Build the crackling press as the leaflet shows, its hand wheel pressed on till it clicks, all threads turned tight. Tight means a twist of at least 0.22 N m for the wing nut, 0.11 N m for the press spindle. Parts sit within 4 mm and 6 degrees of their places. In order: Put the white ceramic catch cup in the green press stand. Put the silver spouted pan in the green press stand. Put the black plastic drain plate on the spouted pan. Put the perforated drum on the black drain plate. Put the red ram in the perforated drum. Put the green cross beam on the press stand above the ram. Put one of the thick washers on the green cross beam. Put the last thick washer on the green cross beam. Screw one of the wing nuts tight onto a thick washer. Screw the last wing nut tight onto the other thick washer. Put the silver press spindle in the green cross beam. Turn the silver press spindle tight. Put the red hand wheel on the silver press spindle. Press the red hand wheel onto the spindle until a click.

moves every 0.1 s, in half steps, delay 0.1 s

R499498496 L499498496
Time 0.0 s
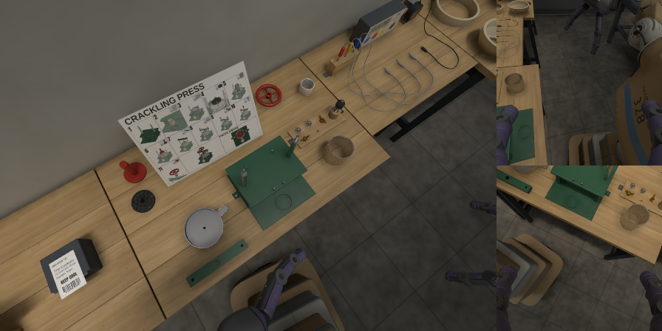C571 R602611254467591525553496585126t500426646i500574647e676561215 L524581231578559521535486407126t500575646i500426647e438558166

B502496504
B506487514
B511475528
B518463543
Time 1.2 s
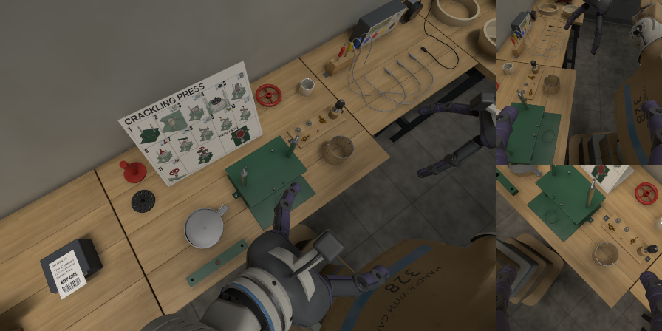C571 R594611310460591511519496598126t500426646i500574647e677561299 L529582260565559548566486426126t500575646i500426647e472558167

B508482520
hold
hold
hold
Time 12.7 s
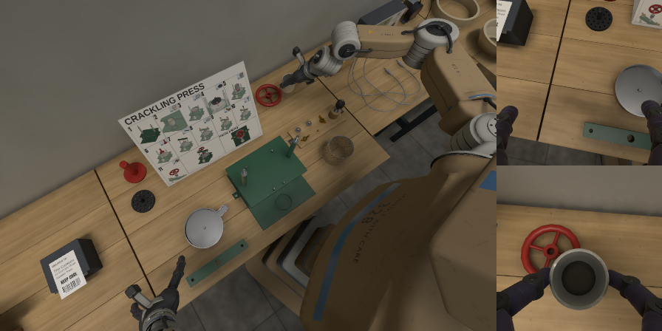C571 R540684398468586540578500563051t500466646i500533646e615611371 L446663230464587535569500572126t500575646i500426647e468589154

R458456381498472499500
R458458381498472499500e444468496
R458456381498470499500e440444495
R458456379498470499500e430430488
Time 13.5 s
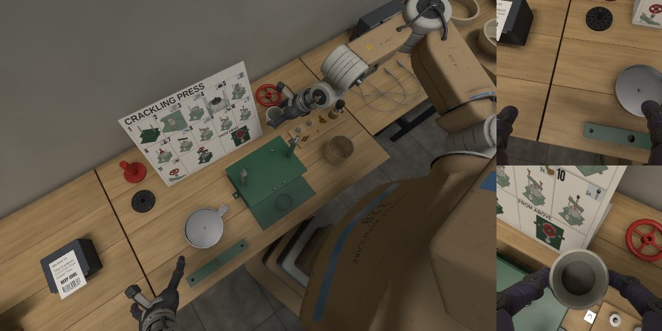C571 R522668350456587523546500589051t500466646i500533646e589590365 L446663230464587535569500572126t500575646i500426647e468589154

R472480373498470499500e424456450
R483494372498472501500e425468445
R495506370501472502500e424484441
R508514372501474502500e426502441
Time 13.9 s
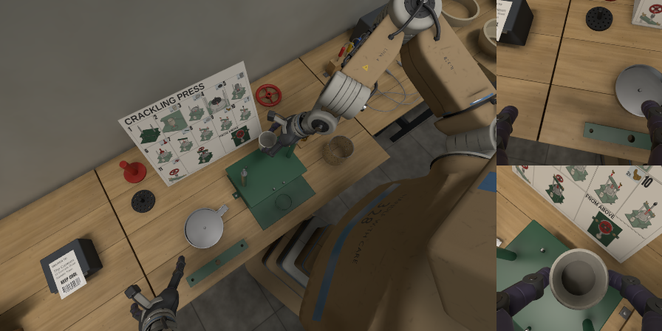C571 R517666323453587513527500596051t500466646i500533646e573583353 L446663229464587535569500572126t500575646i500426647e468589154

R516518372499476502500e426494426
R524524384497480503500e434486418
R525528401499484502500e441496420
R520530435
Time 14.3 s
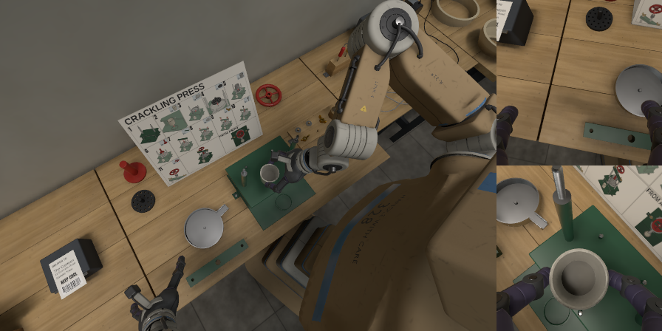C571 R520670299450587506512500599051t500466646i500533646e559582337 L446663229464587535569500572126t500575646i500426647e468589154

R511530467498496501500
R506518492
hold
hold
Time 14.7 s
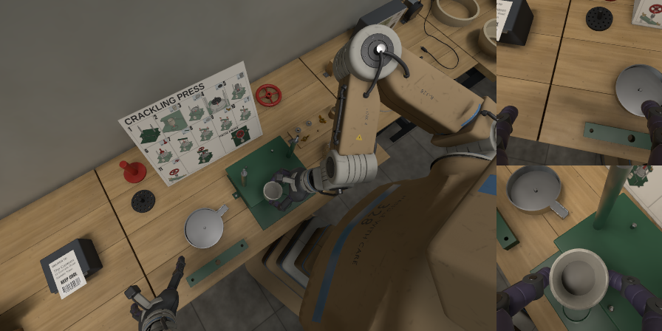C571 R521676292450586504509501600051t500466646i500533646e556585333 L446663230464587535569500572126t500575646i500426647e468589154

hold
hold
hold
R505498503
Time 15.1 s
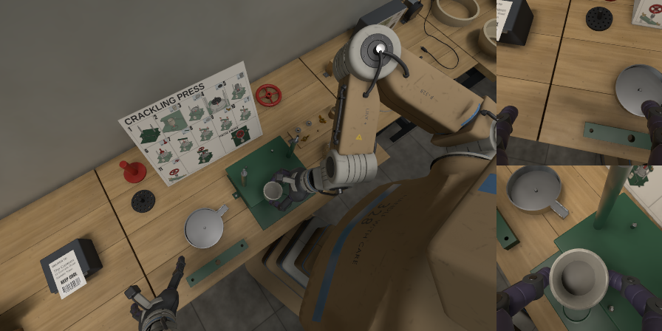C571 R521676292450586504509501600051t500466646i500533646e556585333 L446663229464587535569500572126t500575646i500426647e468589154

hold
hold
hold
R502498501 B500501497
B499505487
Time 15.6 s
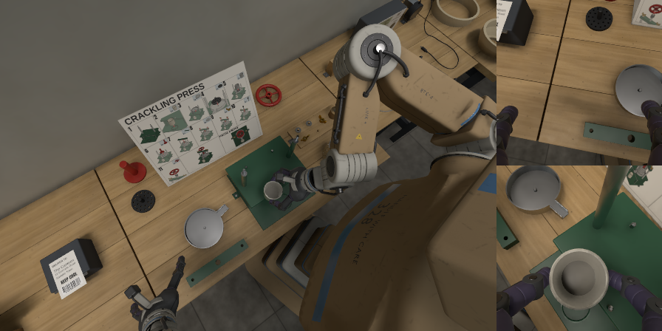C571 R522676292450586504509501600051t500466646i500533646e556585334 L446663230464587535569500572126t500575646i500426647e468589154

B498511473
B497517458
B496523446
B496527435
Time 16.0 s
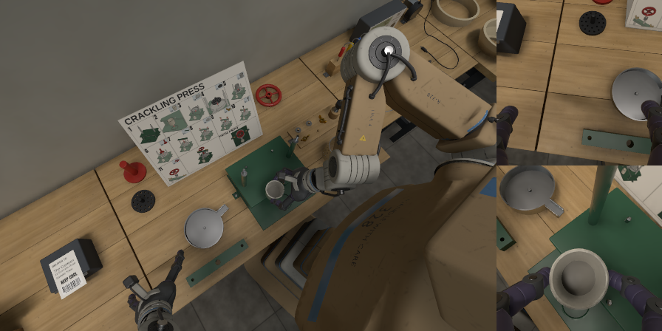C571 R524676293450586508518501598051t500466646i500533646e563585330 L443663237467587538575500566126t500575646i500426647e456589161

B496530428
B496531424
B495533421
B495532423
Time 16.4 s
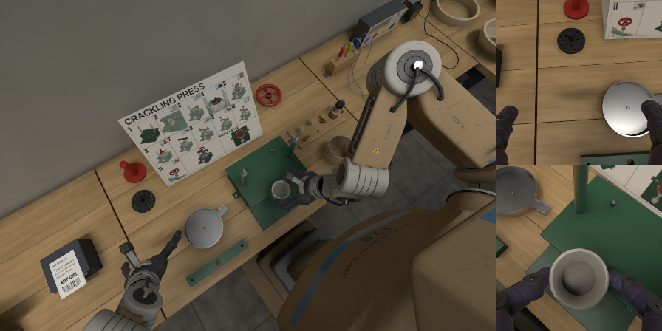C571 R530676293454586520540501592051t500466646i500533646e576586321 L438663257477587544589500546126t500575646i500426647e435589178

B496529430
B496526436
B496521447
B497516460
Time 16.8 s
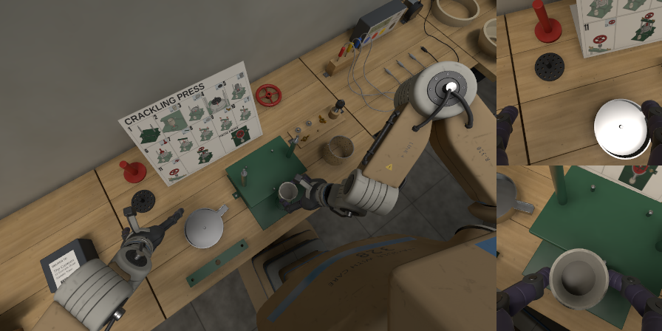C571 R534676291458586527555501584051t500466646i500533646e585586311 L438664271485587547595500531126t500575646i500426647e421589196

B498510475
hold
hold
hold
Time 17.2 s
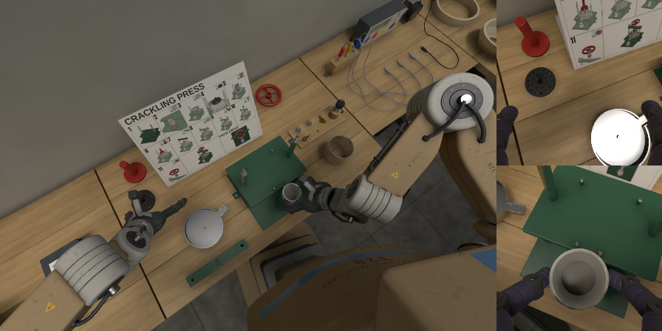C571 R536676291459586529560501580051t500466646i500533646e587586308 L439663277488587548597500525126t500575646i500426647e418589201

hold
hold
R503508495
R504524493
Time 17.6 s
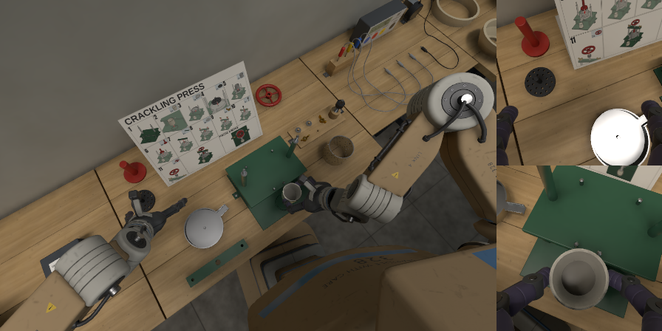C571 R536676291459586529560501580051t500466646i500533646e587586308 L439663276488587548597500525126t500575646i500426647e418589201

R503542491
R502556493500498500500
R499566498
R497568503502498499500
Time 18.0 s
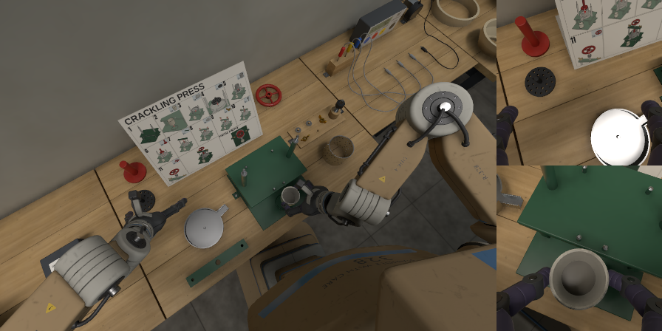C571 R536686290459587529559501581051t500466646i500533646e585597309 L439663276488587548597500525126t500575646i500426647e418589201

R498552501
R501534498
R503514497
hold
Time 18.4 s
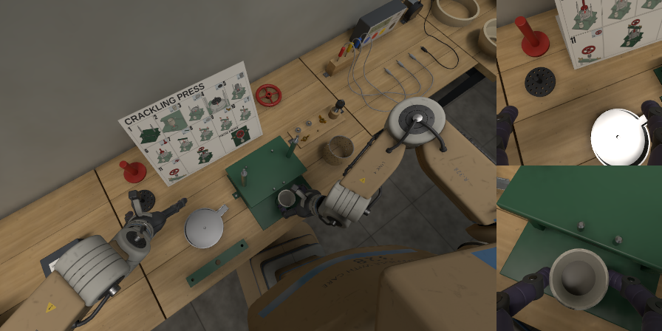C571 R535696290460587530559500581051t500466646i500533646e585605309 L439663277487587548597500525126t500575646i500426647e418589201

hold
hold
hold
R502504499
R502512501
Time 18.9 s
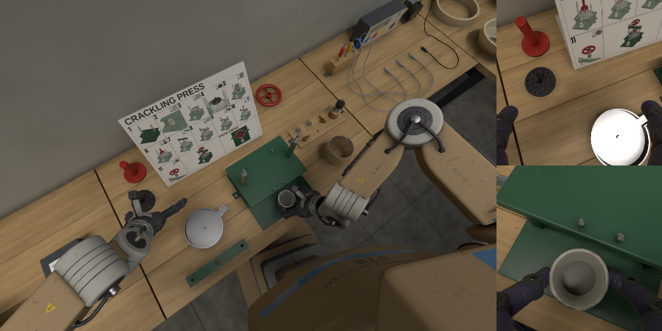C571 R535696290459586529558500581051t500466646i500533646e585605309 L439663276487587548597500525126t500575646i500426647e418589201

R504516501498502501500
R504514501
R504512499
R501510498
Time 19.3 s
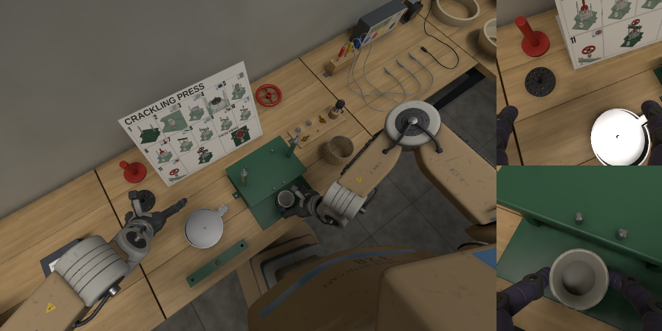C571 R535700291460587529559501581051t500466646i500533646e586608310 L439663277487587548597500525126t500575646i500426647e418589201

R501504498
hold
hold
Rt500506499i500491499
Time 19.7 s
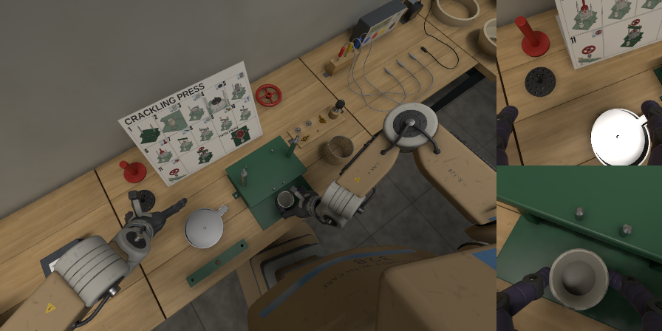C571 R535701290460587529559501581053t500464646i500534647e586609310 L439663277487587548597500525126t500575646i500426647e418589201

R502496499t500499500i500499500
Rt500498500i500502500
Rt500496500i500504500
Rt500491500i500511500
Rt500490500i500511500
Rt500494500i500508500
Ri500503500
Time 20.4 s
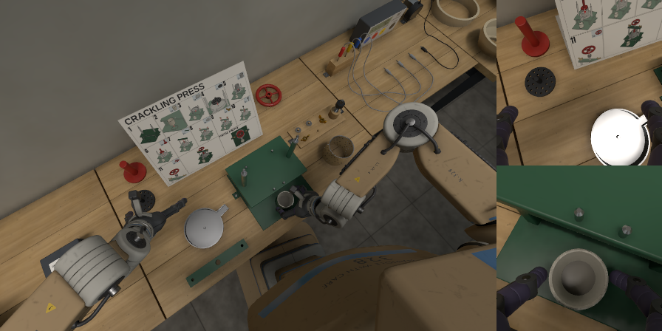C571 R535701290460587529559501581072t500455646i500544647e586609310 L439663276487587548597500525126t500575646i500426647e418589201

R504494499t500495500i500506500 L504498499500498500500
R504480499t500483500i500517500 L510506499498488501500
R504464499t500482500i500519500 L521520500496474499500
R514448504500504500500t500486500 L535538500493454498500
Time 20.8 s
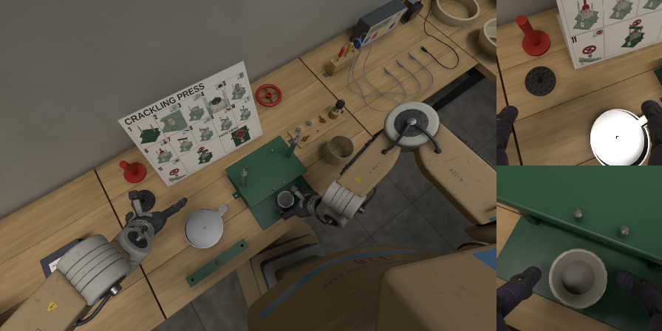C571 R535699291459587529559501581095t500444647i500555647e586606310 L439665276485587547595500531126t500575646i500426647e419587207

R527442513502510499500 L549552498493434496500
R552452528502518499500 L562562490495422497500e593476691
R571466541501526498500 L569566479498416499500e630484691
R585474560501528498500 L574568474500414500500e655502669
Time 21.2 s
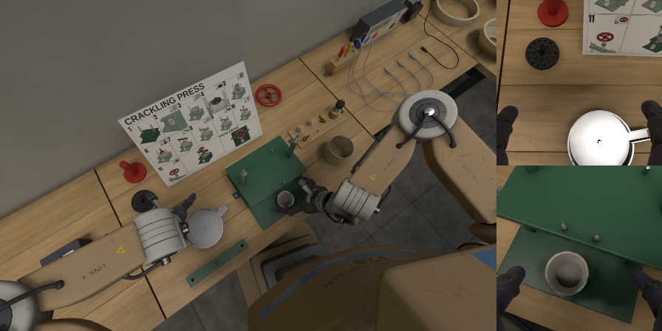C571 R542689295462586533566500575114t500434646i500564647e590597311 L449677275469589532571500570126t500575646i500426647e436582243

R591474575502528499500 L576572469501410502500e656528637
R594476583500526500500 L567570474502422501500e630542593
R592480585500524500500 L552564478502440501500e585552554
R590482586500524500500e650488512 L530554487500464500500e543548527
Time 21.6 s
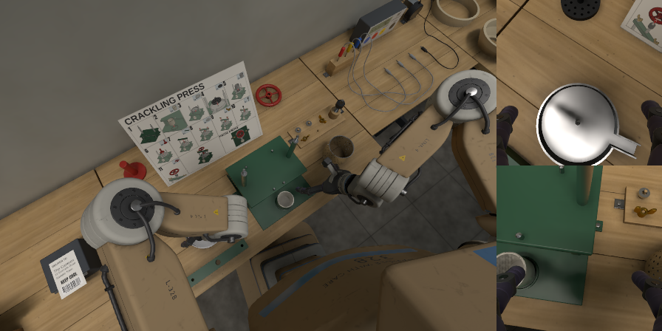C571 R561684311470587539579500561114t500434646i500565647e613592317 L462692269455589510522500597126t500575646i500426647e463590264

R593484587500524500500 L514546492499484498500
R587480582500522500500 L503526497
R581480576500522500500 L499510498
R565488564500518500500
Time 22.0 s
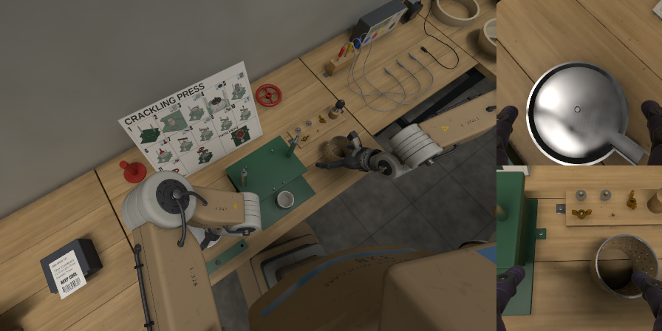C571 R580681329476587544588501548114t500434646i500565647e642591315 L465700268455589505511500599126t500575646i500426647e465596266

R547504546502512499500
R526520524502508499500
R509530510
R500524500 L499498496
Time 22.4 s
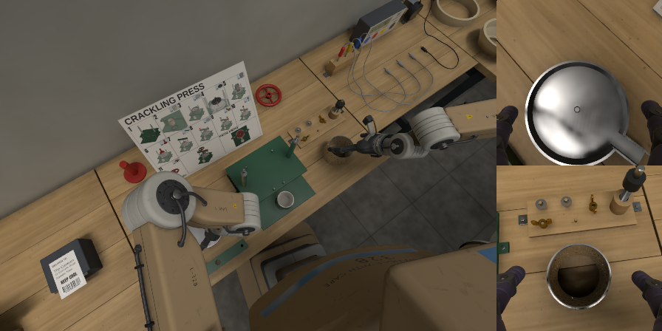C571 R589683338480587546592501540114t500434646i500565647e649595313 L465700268455589505511500599126t500575646i500426647e465596266

hold
hold
hold
hold
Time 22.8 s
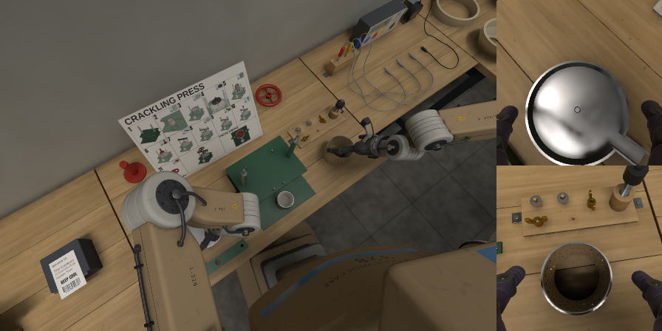C571 R589686338480587546592500540114t500434646i500565647e649596313 L465700268455589505511500599126t500575646i500426647e465596266

hold
R499498496
R496496495
hold
R497496497
hold
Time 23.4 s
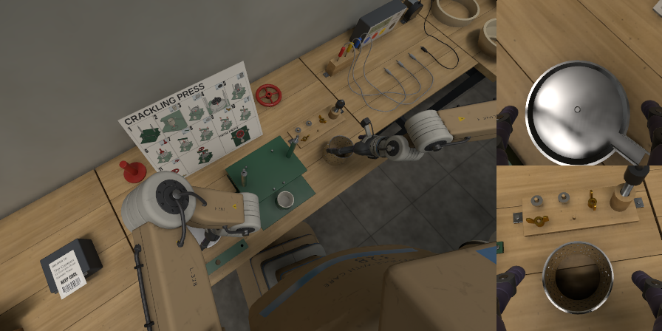C571 R588686337480587546592500540114t500434646i500565647e649596313 L465700268455589505511500599126t500575646i500426647e465596266

hold
Lt500502499i500498499
Lt500509495i500491496
Lt500518488i500481489
Lt500524483i500476485
Lt500518485i500480486
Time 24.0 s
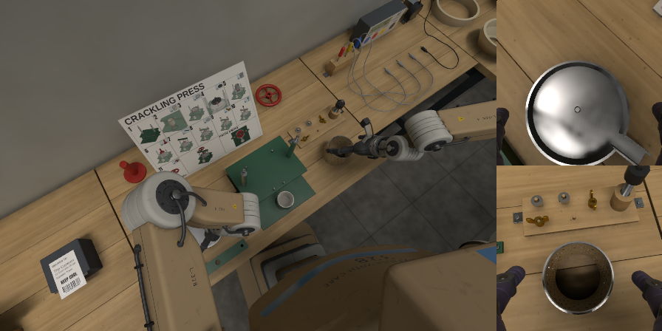C571 R588686337480587546592500540114t500434646i500565647e649596313 L465700268455589505511500599126t500592635i500410638e465596266

Lt500510491
hold
hold
Li500499499
L499504496t500488510i500513508
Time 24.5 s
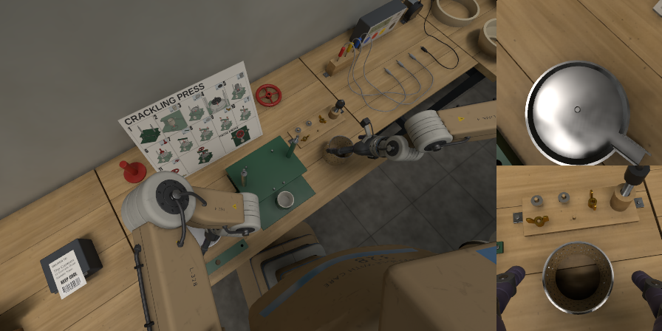C571 R588686337480587546592500540114t500434646i500565647e649596313 L465700268455589505511500599126t500602626i500398629e465596266

L501514496i500513508
L500526494t500489509i500512507
L500534494500502500500t500493504i500512506
L498534494t500499501i500503502
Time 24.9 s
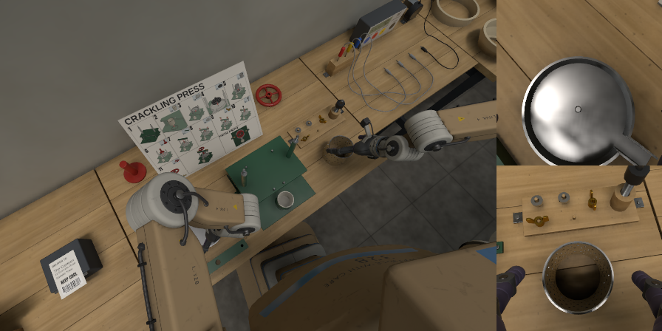C571 R588686337480587546592500540114t500434646i500565647e649596313 L465705268455589505511500599126t500589637i500413638e466600266

L499528496t500500501i500499500
L499516496t500501500
hold
hold
